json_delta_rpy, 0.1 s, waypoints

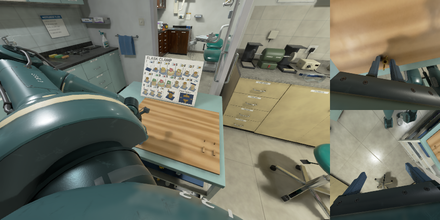R 384 -244 326, 0 0 -100, 0 100 0, 110. L 202 415 27, 0 0 -100, 7 -100 0, 28. Base. Head 50 40. Camera 83 65 515, 49 59 -65, 77 -64 0

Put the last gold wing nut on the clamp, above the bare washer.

{"right": {"position": {"x": 0.0, "y": -0.3, "z": -0.3}}, "left": {"position": {"x": 0.6, "y": 0.1, "z": -2.7}, "rotation": {"roll": 0.0, "pitch": 0.0, "yaw": -0.8}}, "base": {"forward": 0.1, "left": -0.2, "turn_left": 0.0}, "head": {"pan": -0.6, "tilt": 0.1}}
